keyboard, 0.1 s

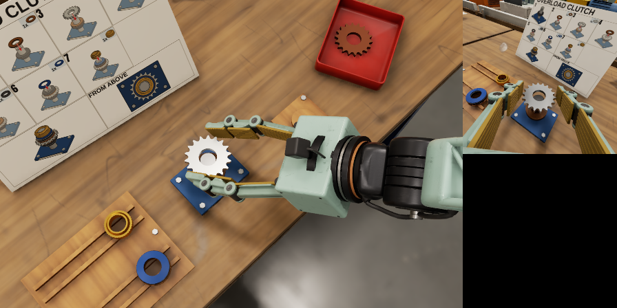R -27 793 287, -78 56 28, 34 0 94, 77. Camera 930, 1 94 34, 100 -1 0

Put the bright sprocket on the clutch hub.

> a1 f3 x10
